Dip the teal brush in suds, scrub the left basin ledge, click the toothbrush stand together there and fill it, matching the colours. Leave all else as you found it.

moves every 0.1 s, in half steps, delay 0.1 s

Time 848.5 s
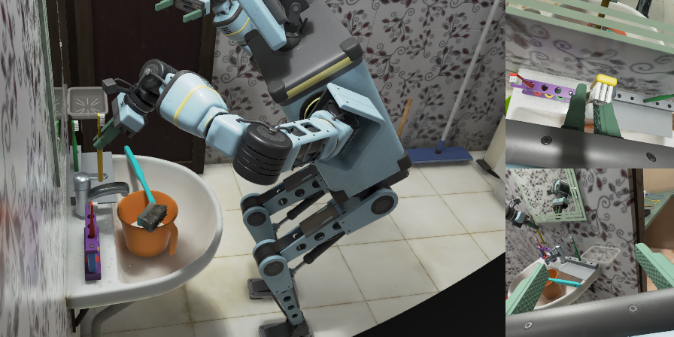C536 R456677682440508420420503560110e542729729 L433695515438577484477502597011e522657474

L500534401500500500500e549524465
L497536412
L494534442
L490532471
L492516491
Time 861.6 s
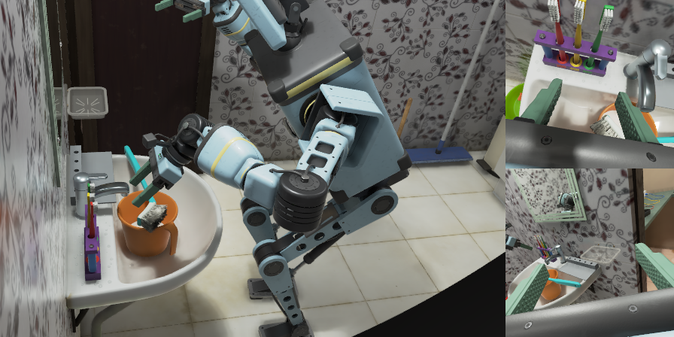C536 R456677682440508420420503560110e542729729 L457718508438577485478502597076e542673460

L527486506501500499527
hold
hold
L499500501
hold
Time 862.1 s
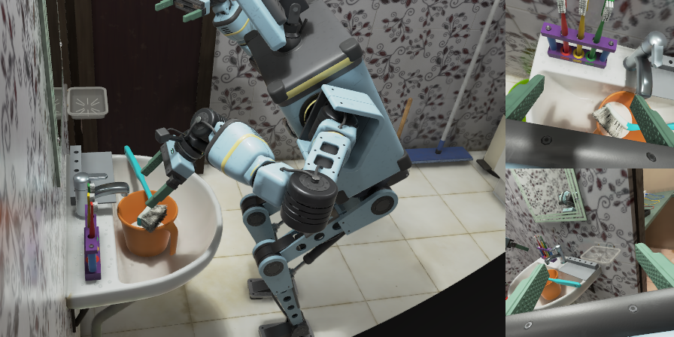C536 R456677682440508420420502560110e541729729 L462716509439577485478501597110e546672459

hold
hold
hold
hold
hold
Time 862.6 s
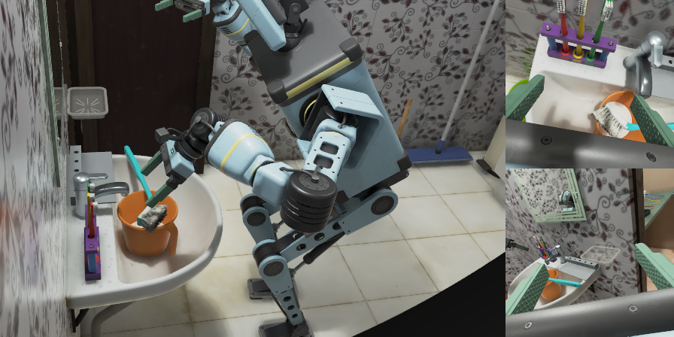C536 R456677682440508420420503560110e541729729 L462716509439577485478501597110e546672459

hold
hold
hold
hold
hold
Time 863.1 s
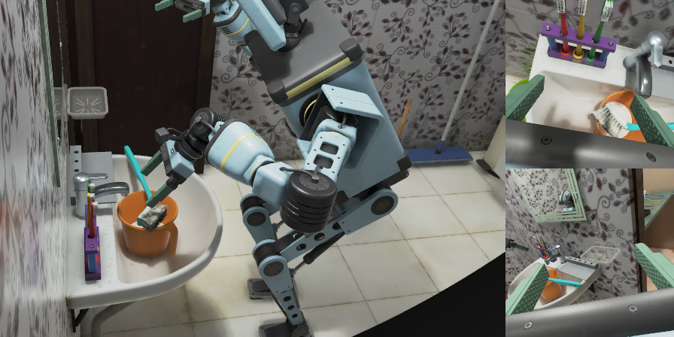C536 R456677682440508420420503560110e541729729 L462716509439577485478501597110e546672459

done
